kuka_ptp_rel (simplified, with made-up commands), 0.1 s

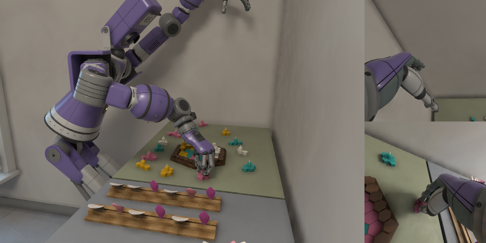R joints 121 75 -110 113 43 -66 90, 506 -389 832, 0 0 -100, 80 -59 0, 8, tips 15 34 124, 24 56 125, 6 57 125, -10 40 66. L joints 157 6 -40 28 43 -98 30, 634 136 1399, 22 -21 -95, -96 -22 -18, 96, tips 15 12 123, 21 -106 124, 4 -106 125, -13 -107 122. Torso joints 369. Base. Camera 507 -1271 1251, -8 96 -27, 100 9 1

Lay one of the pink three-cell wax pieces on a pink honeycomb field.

R: PTP_REL {A1 0.34, A2 0.18, A3 0.29, A4 0.24, A5 0.42, A6 -0.41, A7 -0.41}
R: GRIP(0.0)
